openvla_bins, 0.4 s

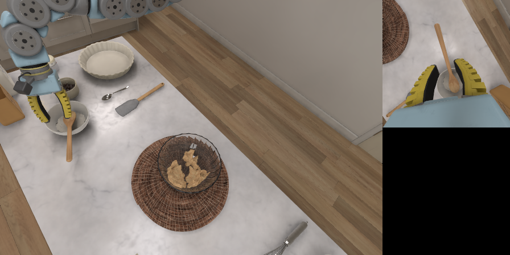R -404 -31 603, -1 81 58, -90 24 -35, 39. Base. Camera 720, 13 -54 -83

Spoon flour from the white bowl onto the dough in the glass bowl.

134 135 131 117 115 147 110 128 128 128
